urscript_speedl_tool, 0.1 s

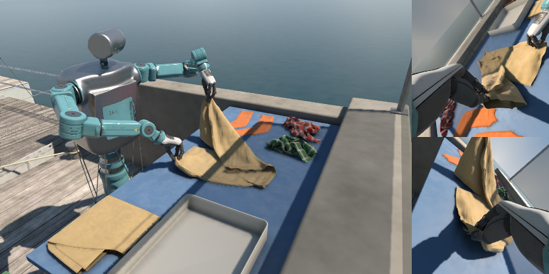R -157 701 1166, 9 99 4, 91 -10 40, 0, tips 14 34 126, 22 49 125, 3 49 126. L 2 509 1454, 0 100 0, -57 0 82, 0, tips 14 -37 125, 21 -47 125, 3 -47 125. Base. Camera 752, -1 46 89, 100 3 0

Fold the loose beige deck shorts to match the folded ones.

speedl(in_tool([0.005, -0.102, -0.001, -0.02, 0.02, -0.58]), a=5) # right
rq_move(255) # right
set_thumb([0.000, 0.000, 0.000]) # right
set_index([0.000, 0.000, 0.000]) # right
set_middle([0.000, 0.000, 0.000]) # right
speedl(in_tool([0.000, 0.000, 0.000, 0.00, 0.00, 0.00]), a=5) # left
rq_move(255) # left
set_thumb([0.000, 0.000, 0.000]) # left
set_index([0.000, 0.000, 0.000]) # left
set_middle([0.000, 0.000, 0.000]) # left
set_base([0.000, 0.000, 0.00])
